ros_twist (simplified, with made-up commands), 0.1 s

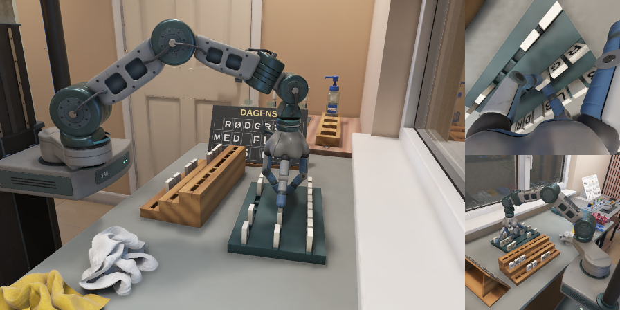R 661 49 61, -1 0 -100, 100 3 -1, 6, tips 0 -12 158, 126 0 136, 0 12 159, -126 0 136. Base. Camera 718 -806 449, -21 92 -33, 97 23 1

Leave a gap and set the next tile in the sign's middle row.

twist: {linear: {x: 0.000, y: 0.000, z: 0.050}, angular: {x: 0.00, y: 0.00, z: 0.00}}
gripper: {position: 0.000}
thumb: {thumb_x: 0.000, thumb_y: 0.000, thumb_z: 0.000}
index: {index_x: 0.000, index_y: 0.000, index_z: 0.000}
middle: {middle_x: 0.000, middle_y: 0.000, middle_z: 0.000}
ring: {ring_x: 0.000, ring_y: 0.000, ring_z: 0.000}
cmd_vel: {linear: {x: 0.000, y: 0.000}, angular: {z: 0.00}}
